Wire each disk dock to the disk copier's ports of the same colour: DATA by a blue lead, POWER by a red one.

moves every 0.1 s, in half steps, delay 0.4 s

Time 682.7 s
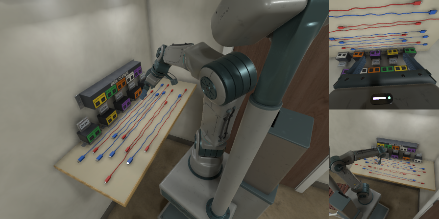C539 R474609420454587520459500409110e537544330

Re529496517
Re527498517
hold
hold
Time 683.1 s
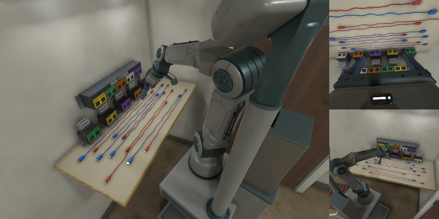C539 R474609421454587520459500409110e544543334

hold
hold
R500502500e505496505
Re505486507
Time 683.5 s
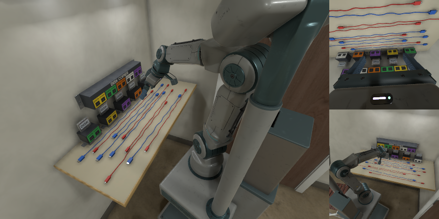C539 R474609421454587520459500409110e548542337

Re501476506
Re497470506
Re497470506
R500500500e499474506
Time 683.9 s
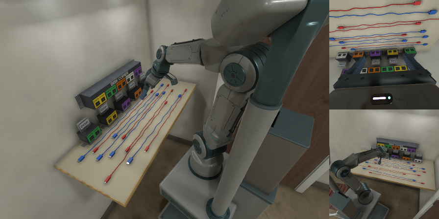C539 R474609421454587520459500409110e548541337

R500498500e499484504
hold
R500500500
hold
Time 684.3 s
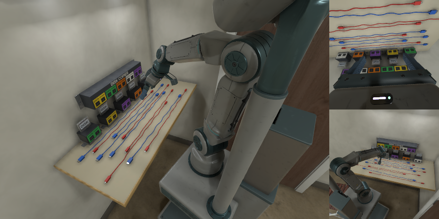C539 R474609421454587520459500409110e548535339

hold
R498504512500506500497
R497510526500512500490
R495520550498520502500
R496528568498530502492
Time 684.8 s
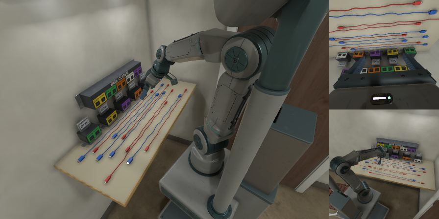C539 R474609421454587520459500409110e548534339

R497534577498534502500
R499536577497536504492
R498536579497536504500
R498538579497534504493
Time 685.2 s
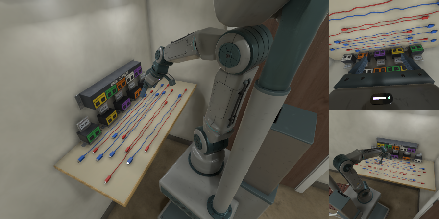C539 R473613431457587526446498416092e544533347

R500538579497536504500
R501538575499536504492
R500536577499536504500
R501538577499536504492
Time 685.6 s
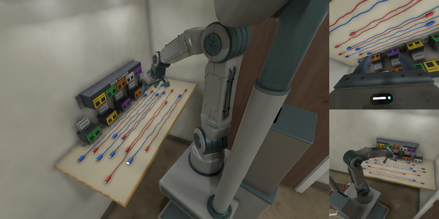C539 R472621448463587534425495434077e538532363

R501540575499536504500
R499540573499536504493
R497538575499536504500
R495540574499536504492
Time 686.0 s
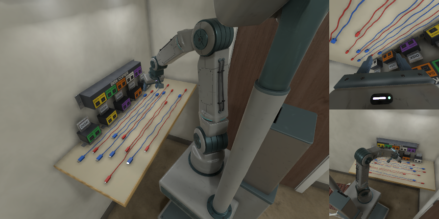C539 R472630465472586542410492456061e534535379

R487542571499536504500
R478540567501536504492
R467540561501536504500
R460540556501536504493
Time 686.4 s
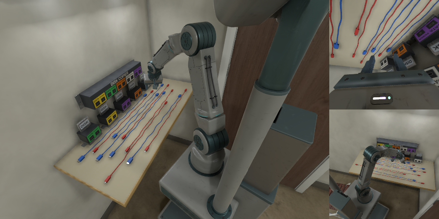C539 R472639482481586547402489482046e524541393

R453544549501536504500
R452548540501534504496
R460550530502526502500
R474546522502516502500
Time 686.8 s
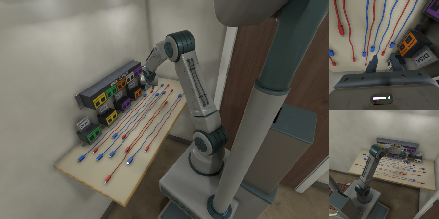C539 R465648495492586551401485509031e508550402

R486528512502508502500
R495512503
hold
hold
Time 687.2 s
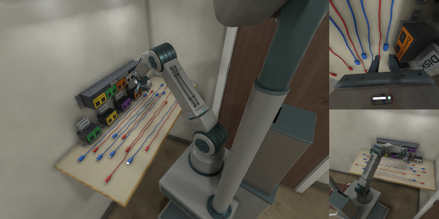C539 R456658502500585552406483528027e494562408

hold
R499510504498492498503
R497520506499486494500e509510520
R495526507499482494500e508512522
R495522505499484494500
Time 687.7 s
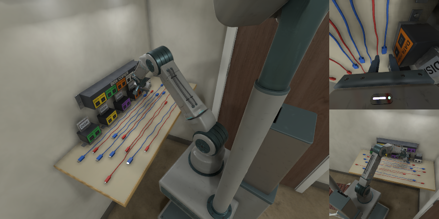C539 R455660503501585553406483529027e493563408

R497522504499490496500
R499522504
R506514503499500496500
R510506500497500491500
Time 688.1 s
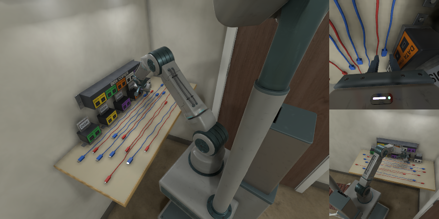C539 R455664504499586552403487519030e494566412

R518508499497500485500
R525508496497500481500
R521510498499502486500
R512510500
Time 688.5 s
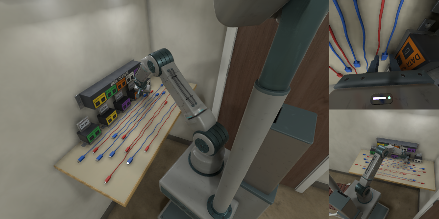C539 R455667505500586551402490517030e493568413

R510510502
hold
hold
R510510502498500498471
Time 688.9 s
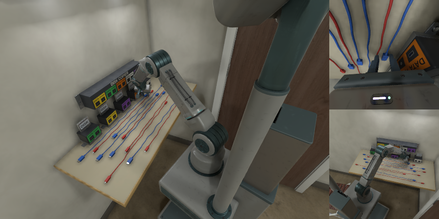C539 R456668504508586550401499516029e491569413

hold
R510510502498502500500
R502510500
hold
hold
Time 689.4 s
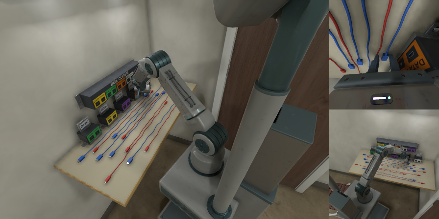C539 R458668504508586550401500517016e491569413

R504500499498498500500
R507488495498494500500
R521466487500486500500
R530450477500476500500
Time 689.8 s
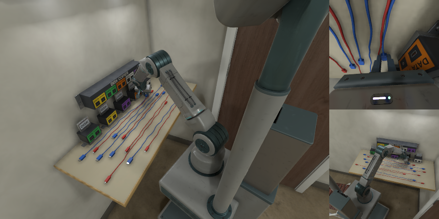C539 R458668504508586550401500517016e491569413

R539448464500468500500
R542454457500464500500
R532460445500464500500
R519466436500464500500
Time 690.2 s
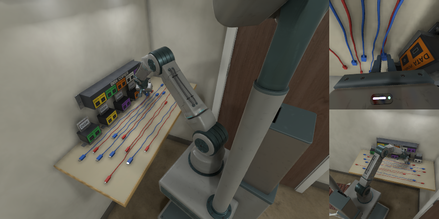C539 R461662501503587550400500506016e498562410

R502472429498462500500
R489478425498462500500
R477486425500462500500
R469494423500462500500
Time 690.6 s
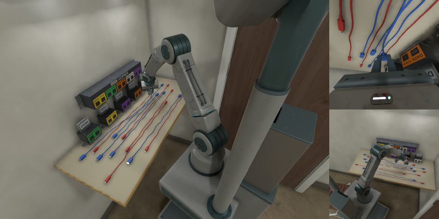C539 R469653490489586550402500479016e512549402

R464500427498464500500
R462504428498464500500
R455512433500462502500
R450516438500462502500
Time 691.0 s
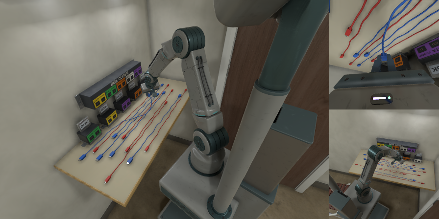C539 R464649473476586544413501451016e522542395

R444522451500462500500
R435526466500462500500
R431532486498464500500
R433532500498466502500
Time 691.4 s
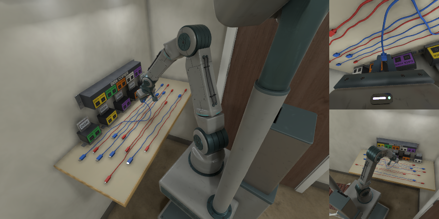C539 R455652458464586536430500429016e525541395

R441524510500474502500
R455516514500486500500
R472508509500494500500
R489504504
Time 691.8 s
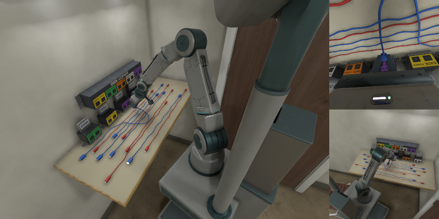C539 R440658454456587524452500412016e523548407

hold
R500500500502500500500
hold
hold
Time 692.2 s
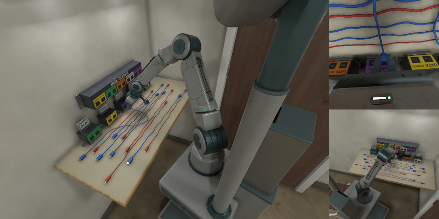C539 R434660456455587521458500409016e521553413

R493500505
R486500510
R480500511
R480498511
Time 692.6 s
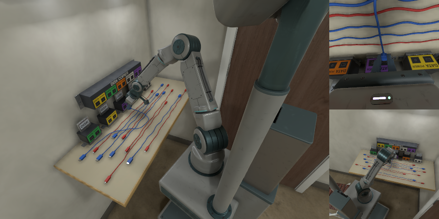C539 R434660456455586522458501409016e520553413

R487500506
R491500505
hold
hold
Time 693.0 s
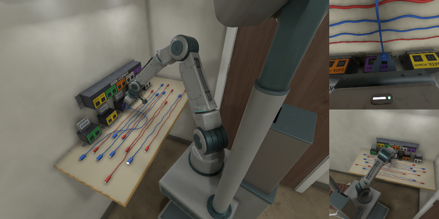C539 R430660458455587521458500409016e518555414

R489500506
R484500507
R486500508
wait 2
R489498506
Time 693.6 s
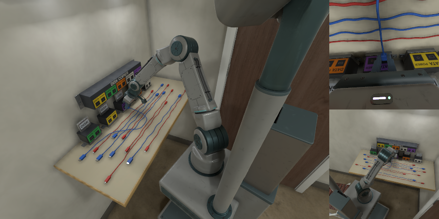C539 R430660458456587521458500409016e517555415

R486498508e500506510
Re502506511
hold
hold
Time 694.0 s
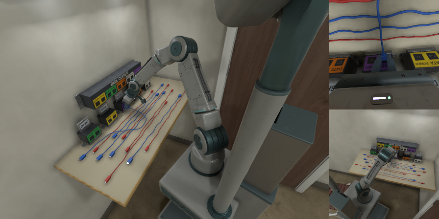C539 R429660459456587521458500409016e517556415

R495500503
R502500500
hold
hold
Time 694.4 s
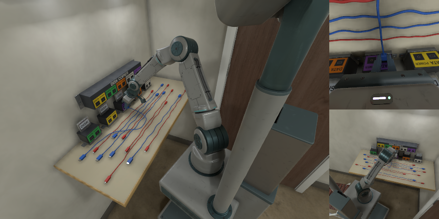C539 R429660459456587521458500409016e518556416

R502498500
hold
R502498500500500500510
R502498500500500500509
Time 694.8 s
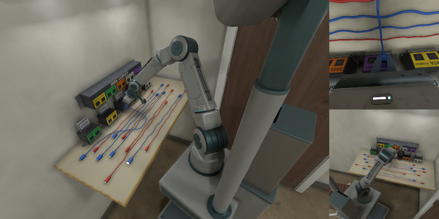C539 R429661459455586521458500409016e518555416

hold
hold
R505496497
R512488492500498500500
R530474481500490500500
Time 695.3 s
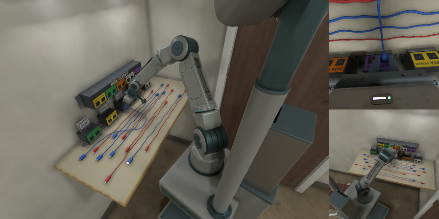C539 R430660459455586521458500409025e519555416

R553464467500482500500
R564462448500474500500
R560470427500466500500
R542480412500462500500
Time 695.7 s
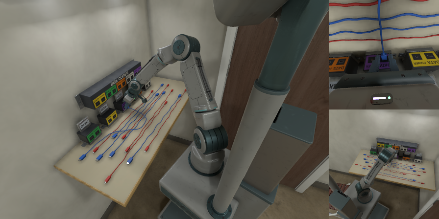C539 R433658457454587520461501408025e523553415

R517488402498462500500
R492492395498462500500
R474494396498464500500
R464496396498464500500
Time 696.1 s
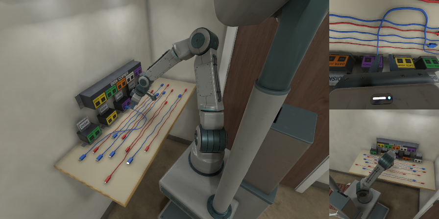C539 R445651442451587509483501401025e541549412

R459496397500462500500
R457496399500462500500
R455496401498464500500
R454498403498464502500
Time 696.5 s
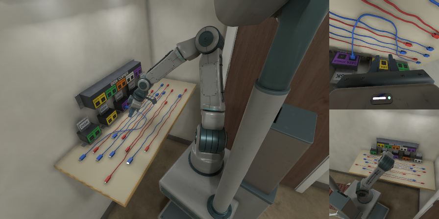C539 R441650419451587495511500401025e542549412

R457498401500464502500
R457498401500464500500
R452498402500464500500
R447500409500464500500
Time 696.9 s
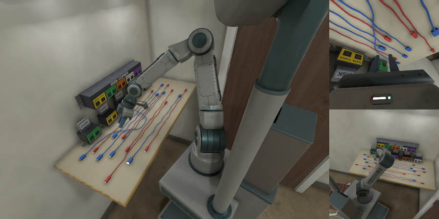C539 R431649397454587481538500408025e533551415

R440502416500464500500e418546518
R427506430498464500500
R415508452498464500500
R409514476500464500500
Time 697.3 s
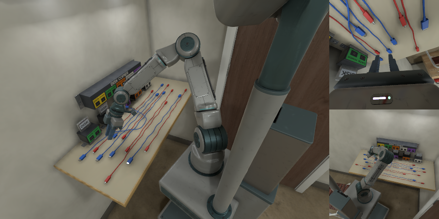C539 R421649376461587469562500421025e518556417

R407524498500464502500
R419536510500470502500
R441546512500478500500
R467538504502488500500
